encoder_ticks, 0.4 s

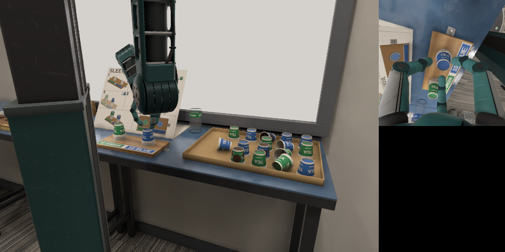R joints -97 -4 118 -35 -90 -124, 109 307 98, 0 3 -100, -83 -56 -2, 46, tips 0 -31 152, 27 16 153, -27 16 152. Torso joints 745. Base. Camera -27 -532 356, 31 90 -31, 94 -33 -1
950,1997,3387,1649,1019,634,46,0,-31,152,27,16,153,-27,16,152,745,0,0,2048

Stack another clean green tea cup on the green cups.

1154,2018,3380,1678,1042,568,46,0,-31,152,27,16,153,-27,15,152,745,0,0,2048
